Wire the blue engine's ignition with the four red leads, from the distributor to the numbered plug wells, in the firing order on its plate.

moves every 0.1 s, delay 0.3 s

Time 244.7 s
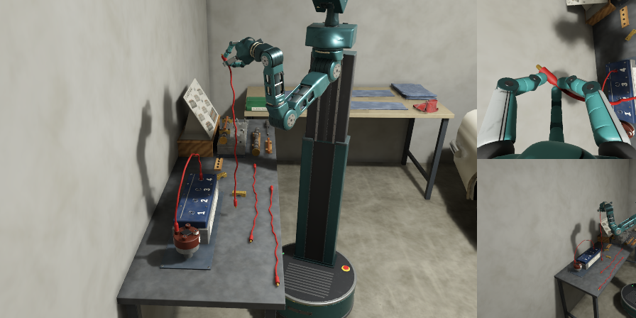C526 R488592659433547557517585450014t500474652i509505650m491505650e543643632

Rt500491501
Rt500489501
Rt500491500
Rt500498499
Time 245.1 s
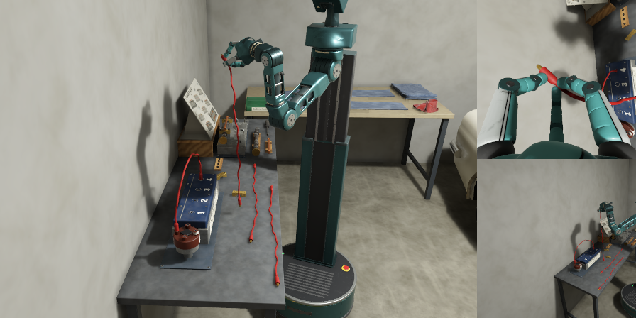C526 R488592659433547557517585450015t500473652i509505650m491505650e543643632

Rt500504499
Rt500506500
Rt500505500
Rt500503500
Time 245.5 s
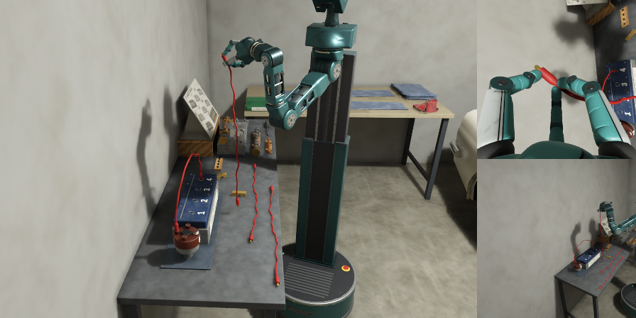C526 R488592659433547557517585450021t500464652i509505650m491505650e543643632

Rt500503500
Rt500504500
Rt500505500
Rt500505499
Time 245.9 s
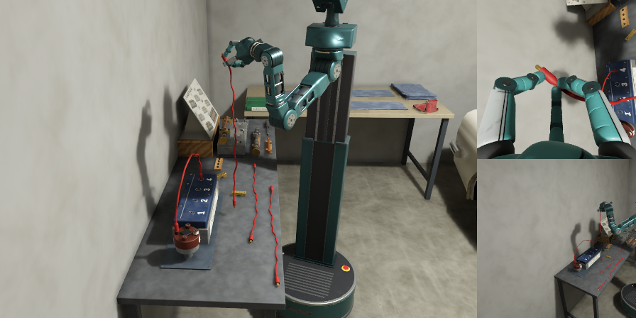C526 R488592659433547557517585450017t500469652i509505650m491505650e543643632

hold
Rt500501499
Rt500498499
Rt500495499
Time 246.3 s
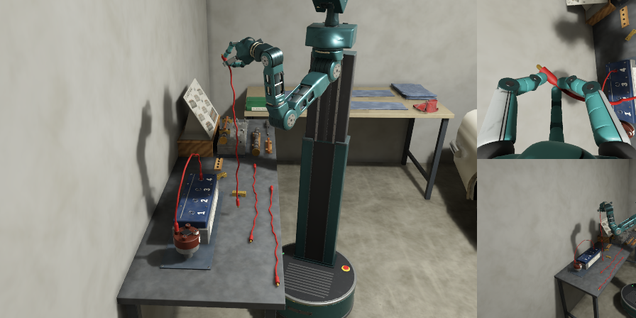C526 R488592659433547557517585450015t500474652i509505650m491505650e543643632

Rt500493500
Rt500493501
Rt500497501
Rt500502501
